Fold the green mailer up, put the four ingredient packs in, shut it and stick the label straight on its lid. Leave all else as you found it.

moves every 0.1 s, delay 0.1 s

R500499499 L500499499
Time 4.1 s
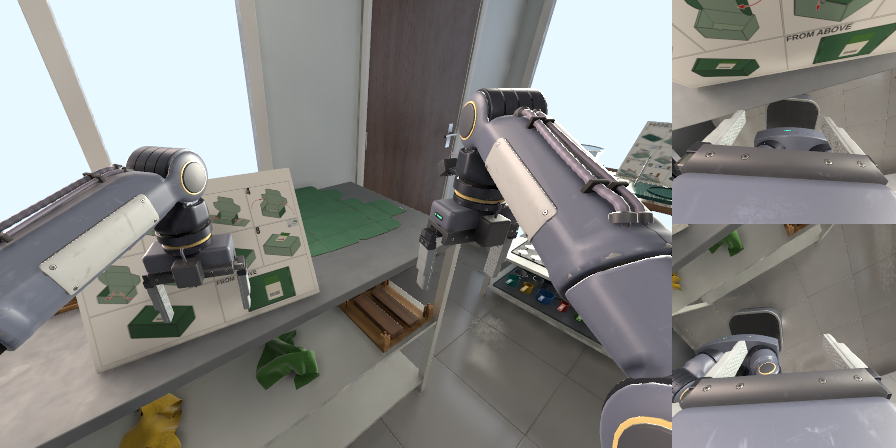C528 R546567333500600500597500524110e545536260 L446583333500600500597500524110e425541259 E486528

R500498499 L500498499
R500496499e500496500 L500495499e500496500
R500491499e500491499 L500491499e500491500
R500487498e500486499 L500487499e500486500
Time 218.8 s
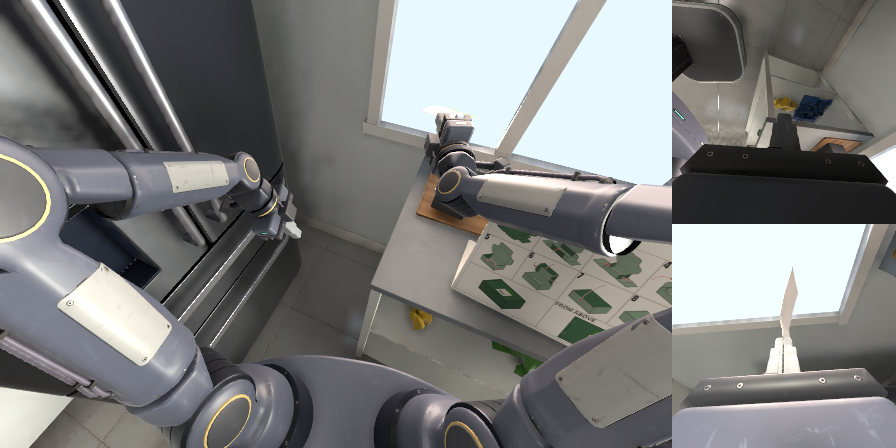C552 R555580390507501600501600499000e578535271 L474633348536593511514483597000e434532280 E508552

B484449500
B483447500
B482442500
B482440500
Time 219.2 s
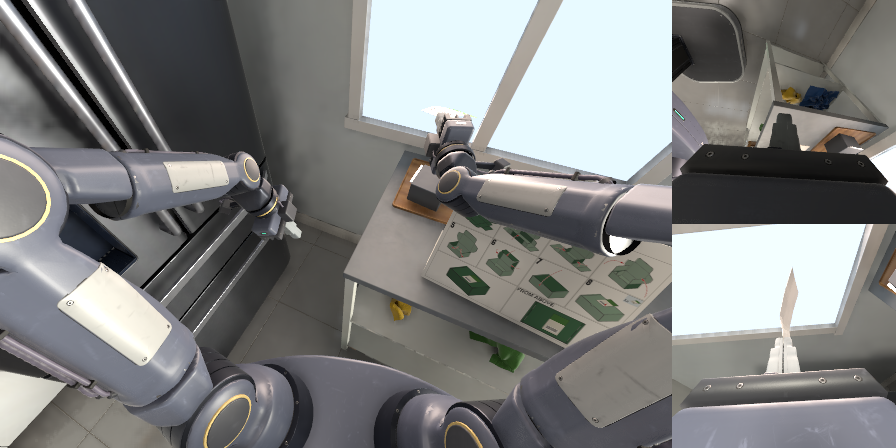C552 R555580390507501600501600499000e579535270 L474633348536593511514483597000e435532280 E508552

B480437500
B479436499
B479433499
B478430500
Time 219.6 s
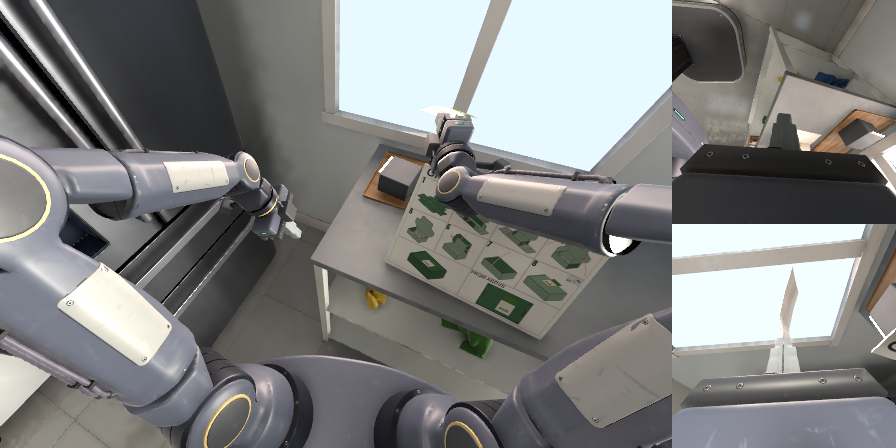C552 R555580390507501600501600499000e576535272 L474633348536593511514483597000e432532281 E508552

B478428500
B477427500
B477427499
B477427499
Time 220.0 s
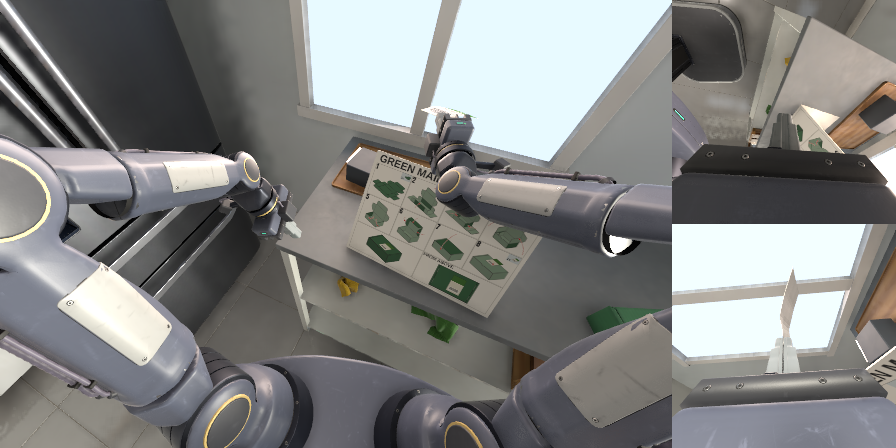C552 R555580390507501600501600499000e576535272 L474633348536593511514483597000e432532281 E508552

B477426500
B476424500
B476425500
B477426499
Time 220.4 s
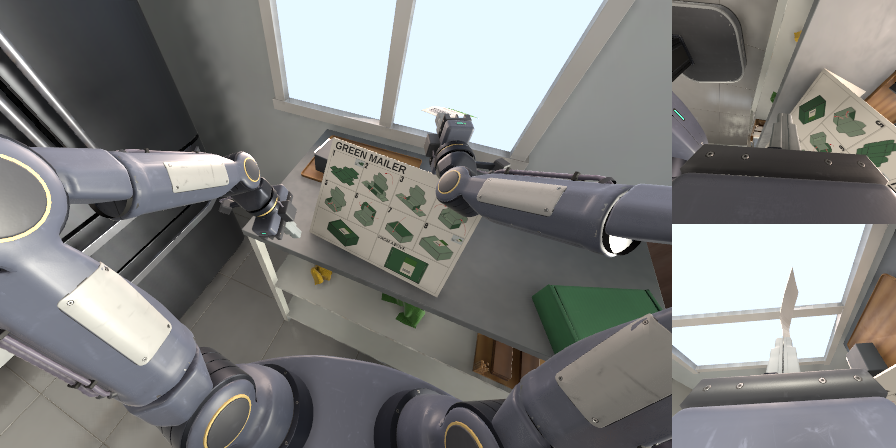C552 R555580390507501600501600499000e580535270 L474633348536593511514483597000e435532280 E508552

B477426500
B478430500
B477429500
B478431499
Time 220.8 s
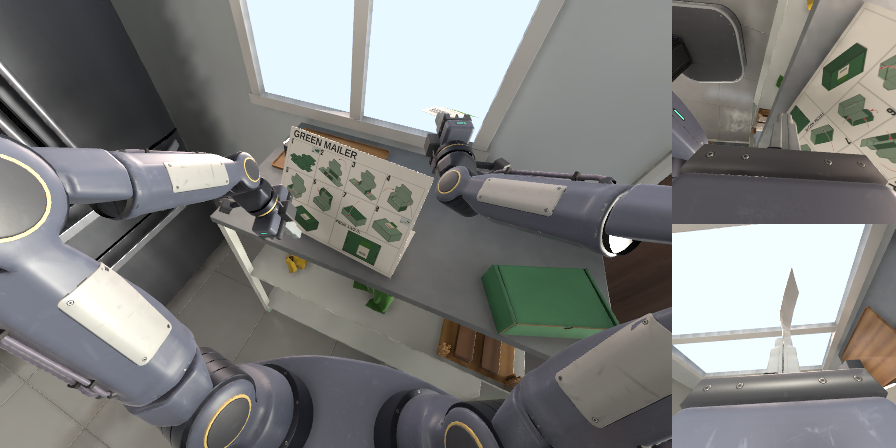C552 R555580390507501600501600499000e579535270 L474633348536593511514483597000e435532280 E508552

B478432499
B480435500
B481438500
B481441500
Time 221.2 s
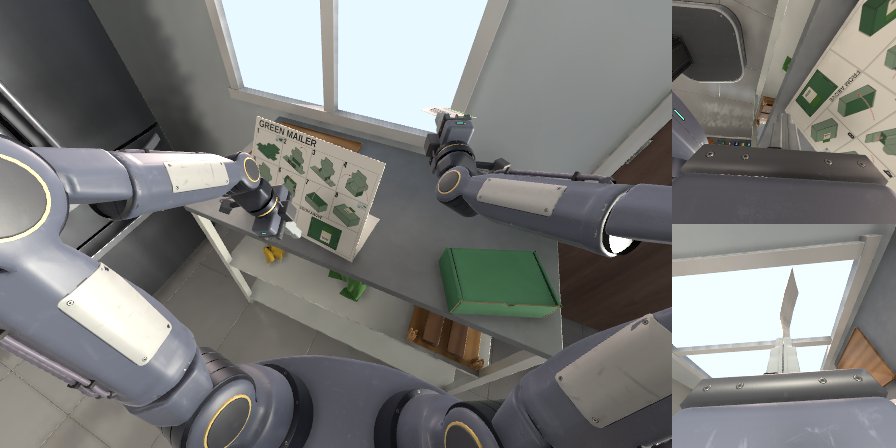C552 R555580390507501600500600499000e576535272 L474633348536593511514483597000e432532282 E508552

B482445499
B483447500
B485452500
B486455500
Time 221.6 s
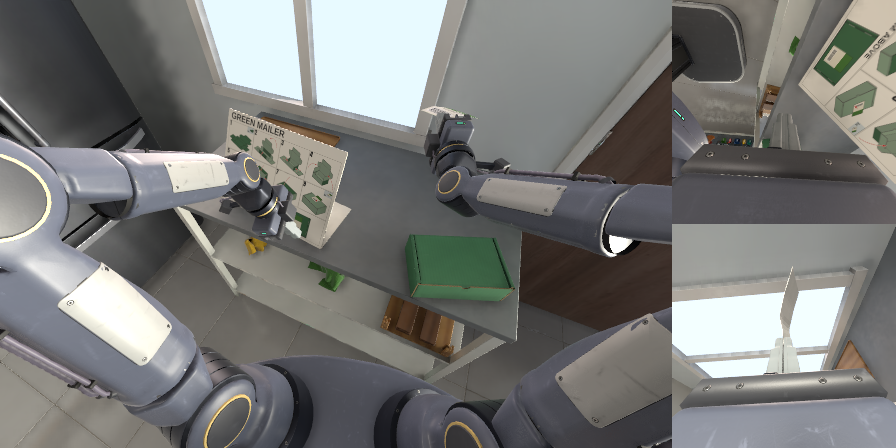C552 R555580390507501600500600499000e578535271 L474633348536593511514483597000e434532280 E508552

B488460499
B489464500
B490467500
B491473500
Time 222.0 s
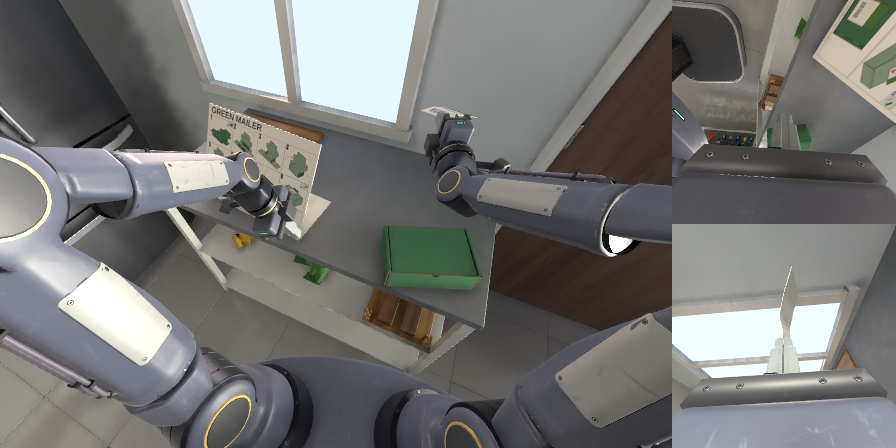C552 R555580390507501600501600499000e576535272 L474633348536593511514483597000e432532281 E508552

B492477499
B494482500
B496486500
B498491500
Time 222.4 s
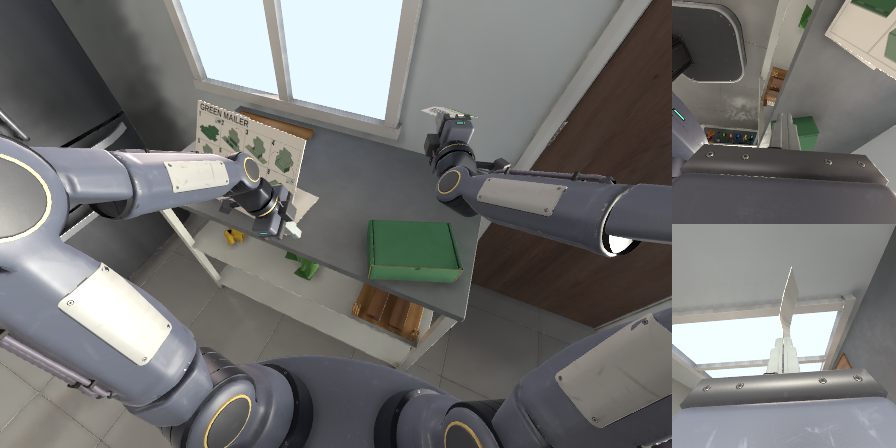C552 R555580390507501600500600499000e576535272 L474633348536593511514483597000e432532282 E508552

hold
hold
hold
hold
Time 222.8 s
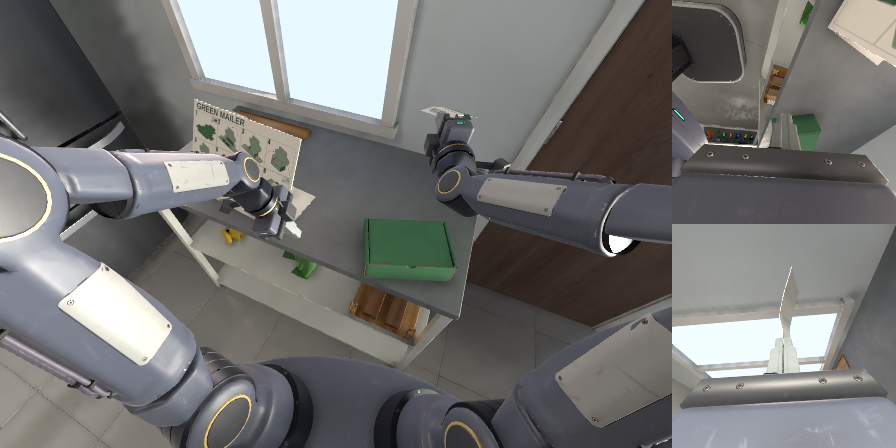C552 R555580390507501600501600499000e576535272 L474633348536593511514483597000e432532281 E508552

hold
R501513489499493501500 L520499505500499500500
R501526480498485501500 L539499511
R503533475498482502500 L549500513500499500500
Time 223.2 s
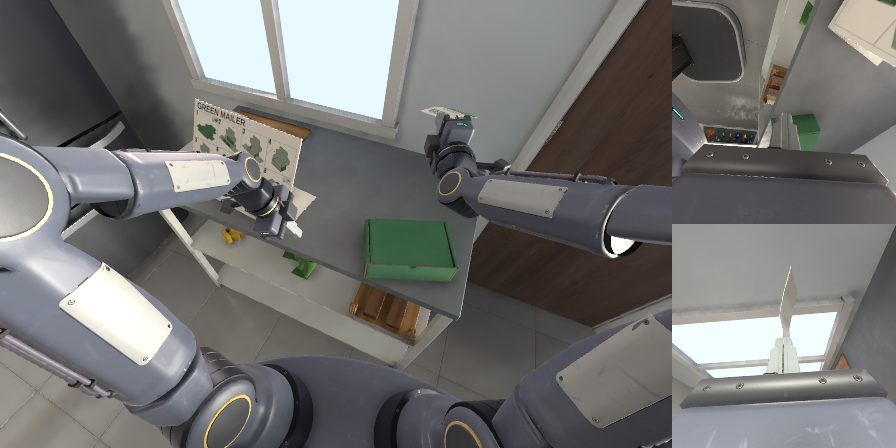C552 R555581389503501600500600499000e578535271 L477633349536593511514483598000e434532283 E508552

R502534474497481502500 L548500512500498500500
R500535473497481502500 L548499513501498500500
R500533473497481502500 L548499513501498500500
R500534473498480502500 L548499513
